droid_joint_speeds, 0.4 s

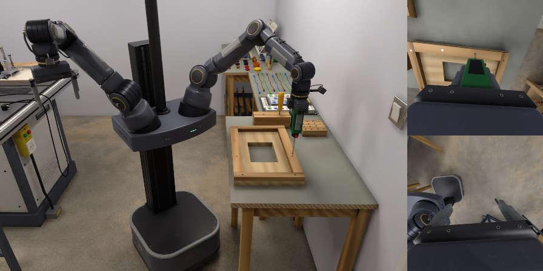R joints -30 -28 -41 91 -39 104 -20, 204 -485 400, 0 0 -100, 0 -100 0, 110. L joints 22 39 24 72 -37 73 64, 554 327 204, 1 1 -100, 83 -56 0, 42. Torso joints 587. Base. Camera 1305 -619 810, -73 47 -49, 56 83 -2

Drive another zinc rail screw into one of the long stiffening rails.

[0.00, 0.00, 0.00, 0.00, 0.00, 0.00, 0.00, 0.00, 0.00, 0.00, 0.00, 0.00, 0.00, -0.01, 0.00, 0.71, 0.000, 0.000, 0.000, 0.000]
